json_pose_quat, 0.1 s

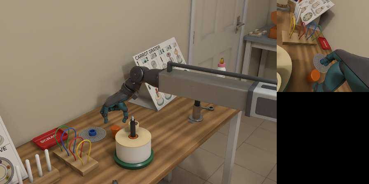R 908 170 974, -1 0 -100, 81 59 -1, 62, tips 15 9 122, 24 86 123, 7 85 123, -9 32 77, -18 31 69. Base. Camera 131 945 1635, 57 -69 -44, -77 -63 -2
{"arm": {"position": [0.908, 0.170, 0.974], "rotation": [0.005, -0.454, -0.891, 0.001], "gripper": 0.062, "thumb": [0.015, 0.009, 0.122], "index": [0.024, 0.086, 0.123], "middle": [0.007, 0.085, 0.123], "ring": [-0.009, 0.032, 0.077], "little": [-0.018, 0.031, 0.069]}, "base": [0.000, 0.000, 0.000]}

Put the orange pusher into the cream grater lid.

{"arm": {"position": [0.911, 0.170, 0.972], "rotation": [-0.002, -0.462, -0.887, -0.002], "thumb": [0.015, 0.008, 0.122], "middle": [0.007, 0.086, 0.123], "ring": [-0.009, 0.031, 0.078], "little": [-0.018, 0.032, 0.071]}}
